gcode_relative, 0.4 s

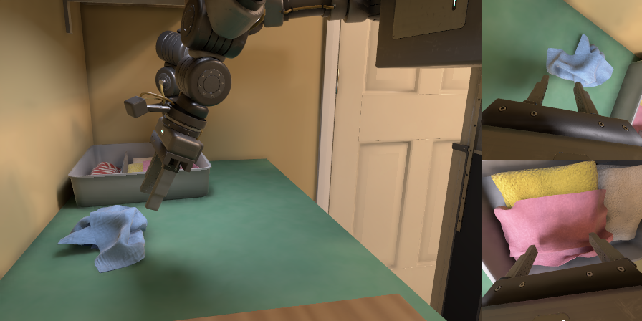R 648 -287 84, 7 -18 -98, 17 -97 19, 101. L 675 102 108, 44 -4 -90, 24 -96 16, 49. Base. Camera 617 674 301, -16 -96 -24, -99 16 0

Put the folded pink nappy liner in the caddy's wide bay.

T1 G91 G1 X0.2 Y-1.2 Z-12.2
